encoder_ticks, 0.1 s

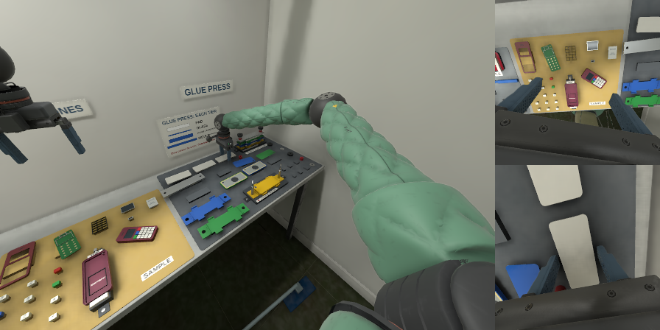R joints 98 31 -115 73 103 -72 -69, 955 -227 19, 0 0 -100, 95 30 0, 62. L joints 109 59 -89 114 106 -101 56, 677 300 322, 0 0 -100, 0 -100 0, 110. Torso joints 579. Base. Camera 145 -32 551, 75 -31 -59, -38 -92 1
3165,2406,741,2882,3217,1225,1262,62,3290,2716,1031,3341,3250,897,2690,110,579,0,0,2048

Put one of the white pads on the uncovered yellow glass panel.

3164,2408,743,2882,3218,1228,1261,49,3290,2717,1031,3341,3250,897,2690,110,579,0,0,2048
